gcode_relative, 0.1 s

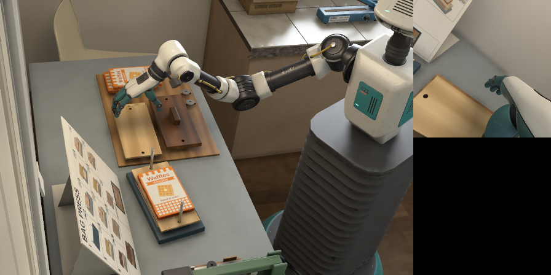R 614 -474 113, -1 0 -100, 92 -40 -1, 96, tips 15 -21 118, 21 115 119, 4 115 120, -13 116 116, -28 110 98. Base. Camera 1440 605 1251, -55 -51 -67, -75 65 12

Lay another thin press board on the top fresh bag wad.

G91 G1 X-2.2 Y-5.7 Z-7.6 A-0.2 B0.0 C-0.3 S96.0
